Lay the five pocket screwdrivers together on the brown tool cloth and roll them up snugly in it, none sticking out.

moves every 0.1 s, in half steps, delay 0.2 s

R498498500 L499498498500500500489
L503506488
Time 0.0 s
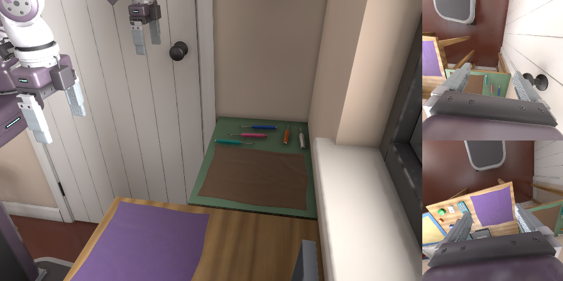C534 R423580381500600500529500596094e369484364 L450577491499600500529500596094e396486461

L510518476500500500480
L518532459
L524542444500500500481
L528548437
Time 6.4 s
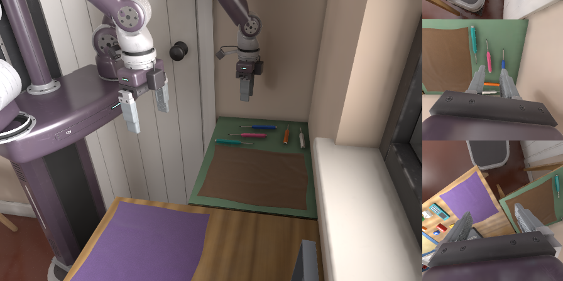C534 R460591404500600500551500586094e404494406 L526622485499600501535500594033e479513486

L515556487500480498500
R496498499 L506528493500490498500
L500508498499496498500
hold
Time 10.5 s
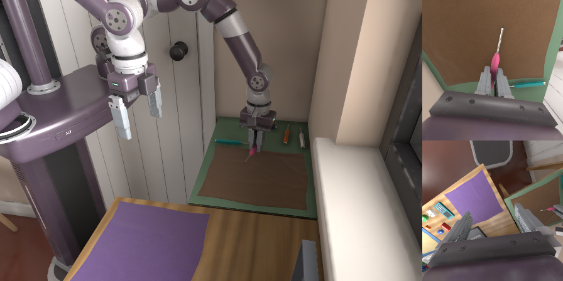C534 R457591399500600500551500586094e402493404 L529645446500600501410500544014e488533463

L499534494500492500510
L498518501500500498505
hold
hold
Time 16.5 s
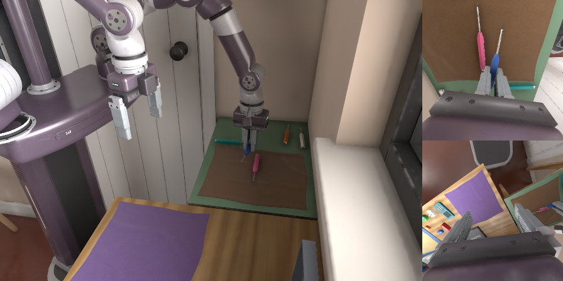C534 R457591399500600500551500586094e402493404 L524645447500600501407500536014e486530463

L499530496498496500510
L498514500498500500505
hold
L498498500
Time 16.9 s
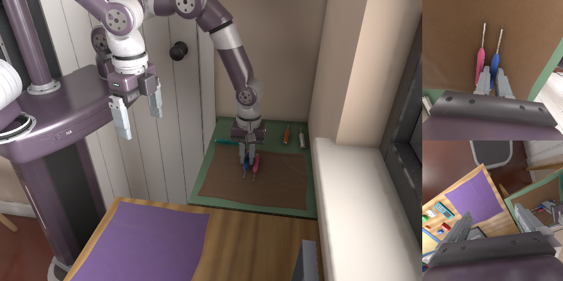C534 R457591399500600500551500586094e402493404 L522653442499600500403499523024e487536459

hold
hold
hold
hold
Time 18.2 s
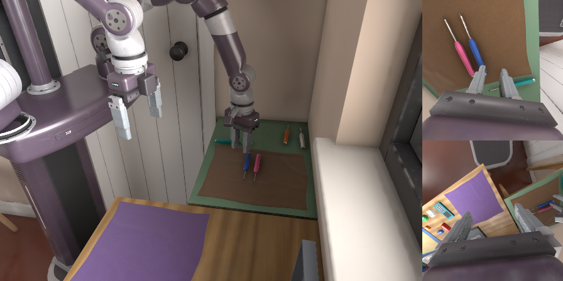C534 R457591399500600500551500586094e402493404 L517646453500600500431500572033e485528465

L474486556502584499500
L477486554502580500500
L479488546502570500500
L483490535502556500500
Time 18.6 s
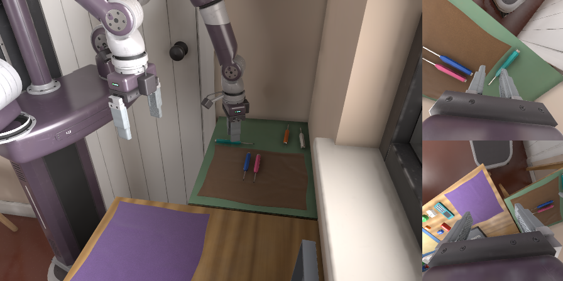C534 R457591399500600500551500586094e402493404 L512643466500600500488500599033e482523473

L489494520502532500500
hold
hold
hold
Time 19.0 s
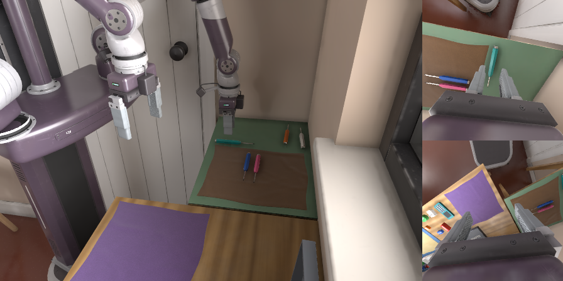C534 R457591399500600500551500586094e402493404 L510642472500600500522500598033e481520478

L498516500500502500495
L498536501500504500490
L500542502
L500538500500502500500
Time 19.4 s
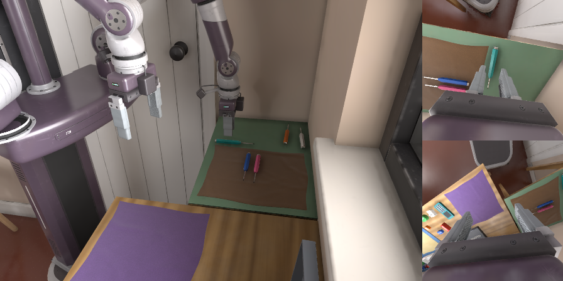C534 R457591399500600500551500586094e402493404 L510645472500600500523500597023e482522477

L498530500
L496522499
L498510500
hold
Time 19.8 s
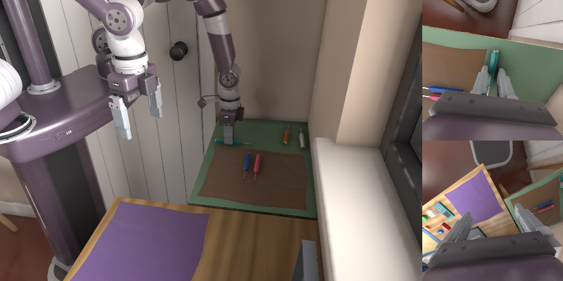C534 R457591399500600500551500586094e402493404 L510653472499600500524500597023e486529477

hold
L498498500500500498486
hold
hold
hold
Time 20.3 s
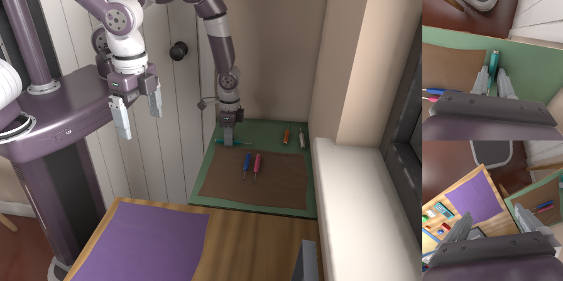C534 R457591399500600500551500586094e402493404 L510654472500600500524500597014e487530477

L498498500500500500495
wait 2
L499476496500502500500
L501454488500512500500
L503460472500542500500
L504478458500572500500
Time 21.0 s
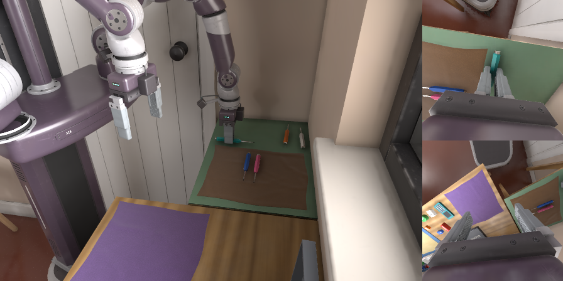C534 R457591399500600500551500586094e402493404 L510650471500600500526500597014e486528476

L508488449500586500500
L509492445500590500500
L507492444500590500500
L507490444498590500500
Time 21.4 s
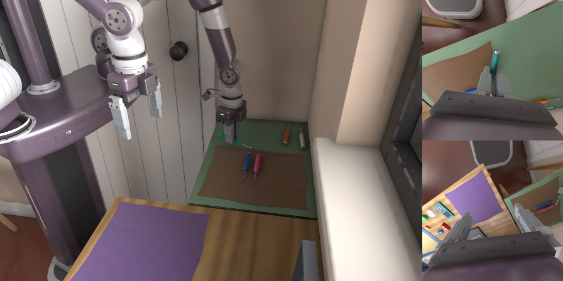C534 R457591399500600500551500586094e402493404 L512646462500600501572499569014e483525471

L507492444498590500500
L506498448500586500500
L508514457500568500500
L505534470498546500500
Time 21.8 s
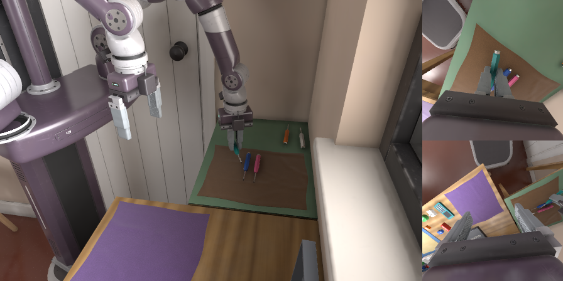C534 R457591399500600500551500586094e402493404 L513645449500600500600500507014e482526464

L502540484498524500500
L499532496500508500510
L498516501500500498505
L498504501
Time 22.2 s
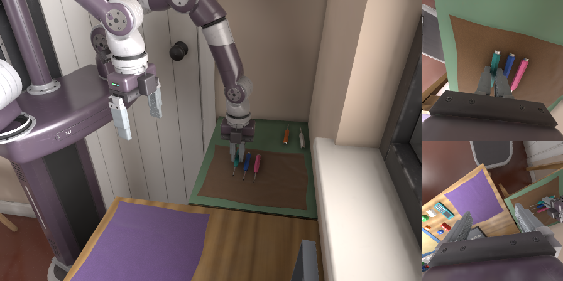C534 R457591399500600500551500586094e402493404 L515652444499600500597501477014e484532459

hold
hold
hold
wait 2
L500498502
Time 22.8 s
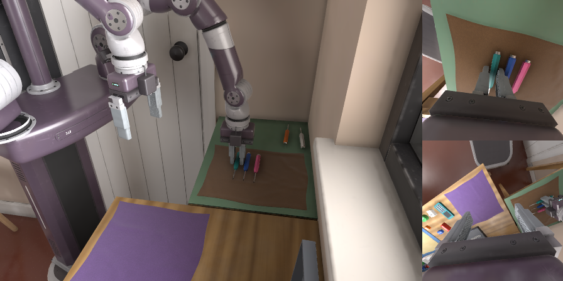C534 R457591399500600500551500586094e402493404 L514653444500600500597500477019e485534459

hold
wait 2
L505478505
L518462512498502500508
L540466530499504498500
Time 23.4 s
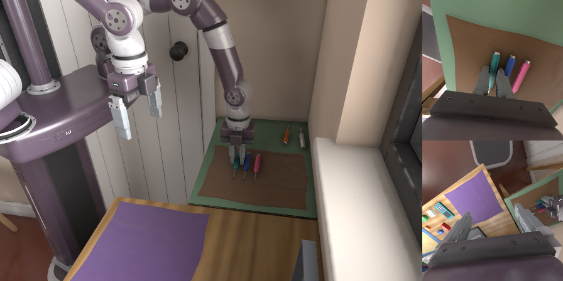C534 R457591399500600500551500586094e402493404 L515653444500600500597500477019e485534459

L563480546499504496506
L578484552499504496500
L578486554499504496500
L580484554499504494500
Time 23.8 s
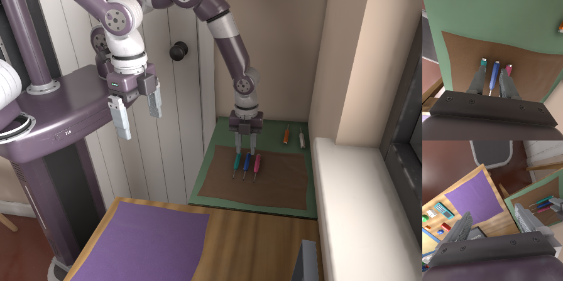C534 R457591399500600500551500586094e402493404 L524647450502600499597498475033e487531465

L578484554499504494500
L576484553499504494500
L572486550499504494500
L561488539501502494500
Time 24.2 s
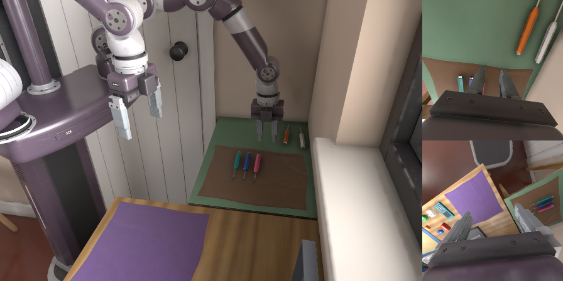C534 R457591399500600500551500586094e402493404 L542644462505600498596495472033e493535473

L542490529501502496500
L521494515
hold
hold
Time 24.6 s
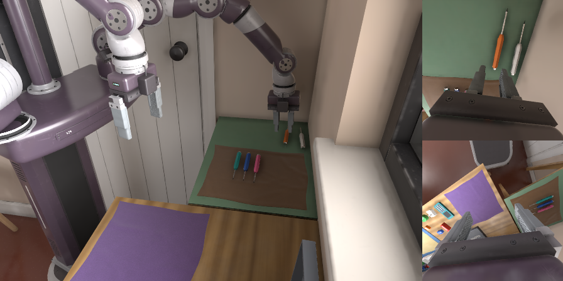C534 R457591399500600500551500586094e402493404 L555642471507600497595492470033e497540479

L499496498500500498500
L499500498
L499518498
L501536496
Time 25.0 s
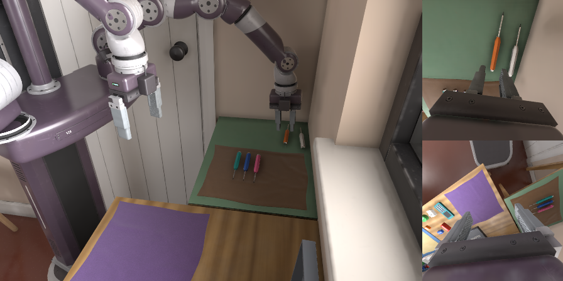C534 R457591399500600500551500586094e402493404 L556642471508600497595492470033e497541480

L501540494
L501538494
L499532496
L500522498
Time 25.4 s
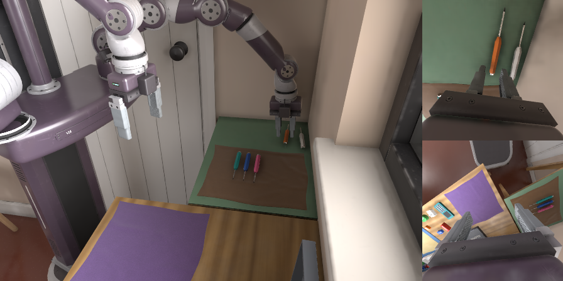C534 R457591399500600500551500586094e402493404 L557649470508600497595492470033e499546479

L498510500
hold
hold
L498498500500498500477
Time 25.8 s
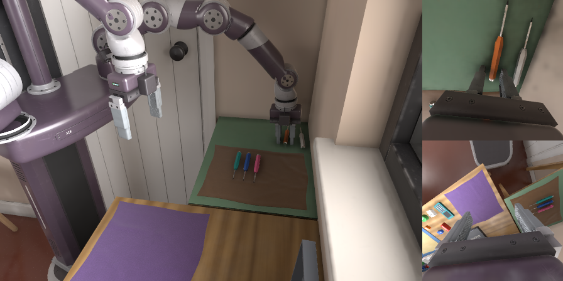C534 R457591399500600500551500586094e402493404 L557654470508600497595492470033e500551479

hold
hold
hold
hold
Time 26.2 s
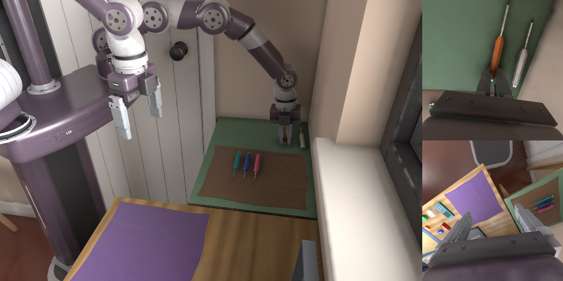C534 R457591399500600500551500586094e402493404 L557654470508600497595492470014e500551479

L498496500500500500495
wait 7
L493474496
L488456491
L471460466
L455476440501498502500
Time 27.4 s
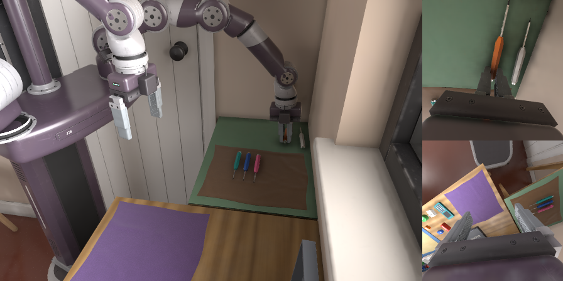C534 R457591399500600500551500586094e402493404 L557651469508600497595491470014e499549479

L448486424501498504500
L446492417501498504500
L444494415501496504500
L442494414501496504500
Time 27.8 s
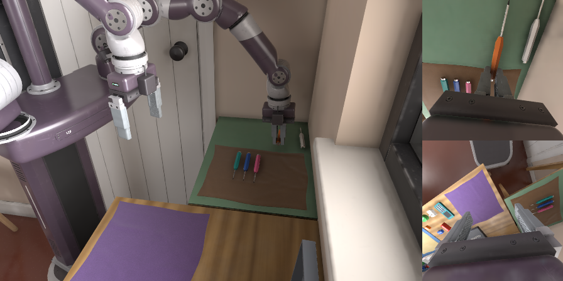C534 R457591399500600500551500586094e402493404 L547646456507600498596493472014e495541472

L444494417499498506500
L446494417499498504500
L444496417499498504500
L444494417499498504500
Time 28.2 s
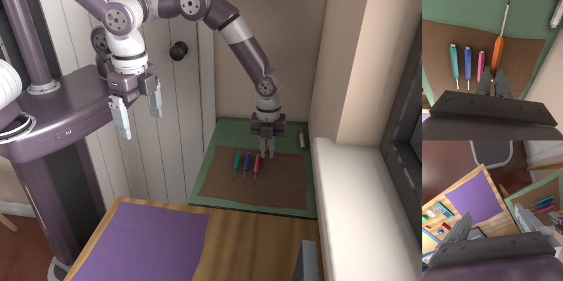C534 R457591399500600500551500586094e402493404 L535645438504600499596496474014e490537460

L446494417501496504500
L447498419501496504500
L461520441499498504500
L476540463
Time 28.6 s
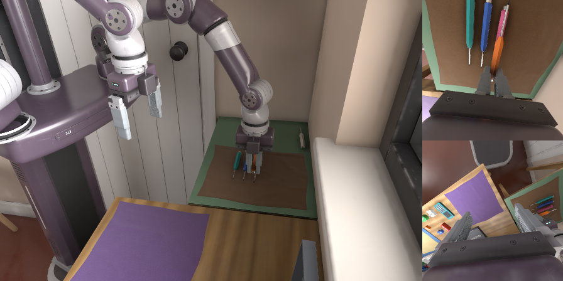C534 R457591399500600500551500586094e402493404 L523645420502600501597499476014e483536449

L490542483
L497530497498500500510
L498516501500500500505
L500504502500500500500
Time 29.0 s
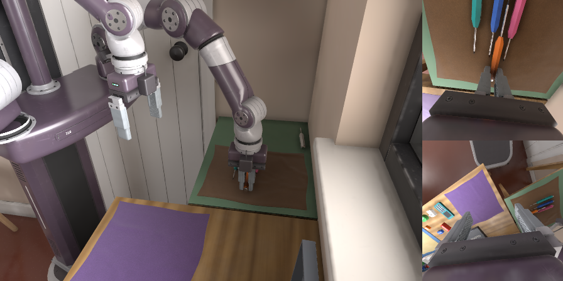C534 R457591399500600500551500586094e402493404 L518652413500600500597500477014e481542443

hold
hold
hold
hold
hold
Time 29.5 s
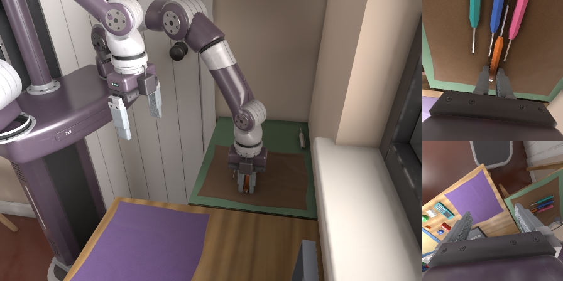C534 R457591399500600500551500586094e402493404 L518654413500600500597500477019e482544442

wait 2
L506478510499500498500
L515460522499500496500
L539464544498498491500
L558480565497496485503
L568486578498496483500
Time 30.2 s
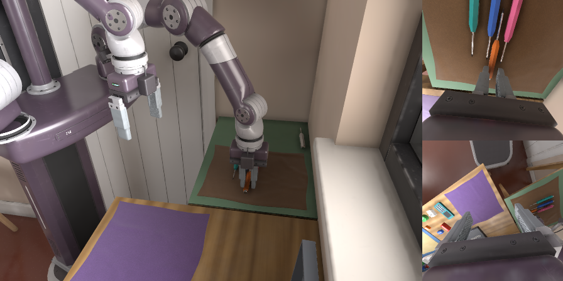C534 R457591399500600500551500586094e402493404 L520650415502600499597498477019e482540445

L571486581498498483503
L572486579498498483500
L571486581498496481500
L571486581498496481500
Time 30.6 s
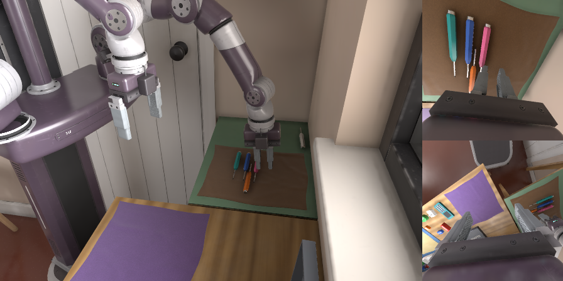C534 R457591399500600500551500586094e402493404 L535646430513599497597487479023e486537455

L570486578498496481500
L572486579498496481500
L568486578498498481500
L555488563497498485500
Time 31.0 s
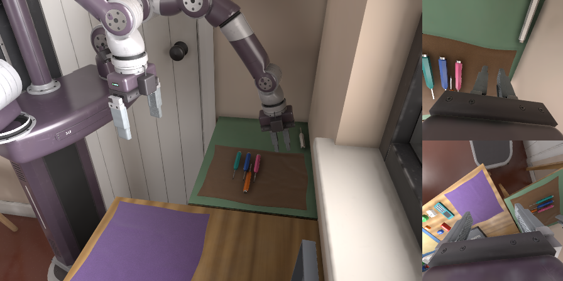C534 R457591399500600500551500586094e402493404 L551643448526596495595474483023e491537466

L541488545498498489500
L521492524
L504496507501500496500
L498498500
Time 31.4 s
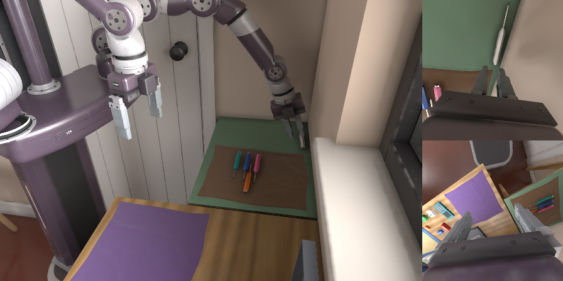C534 R457591399500600500551500586094e402493404 L564641461536593493592464485023e494538475

hold
hold
hold
hold
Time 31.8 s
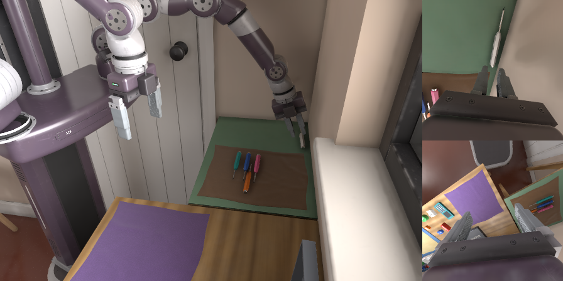C534 R457591399500600500551500586094e402493404 L565641462537593494591462484023e494539475

L499496498
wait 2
L496498499
hold
L502508499500500502500
L509526498501502504500
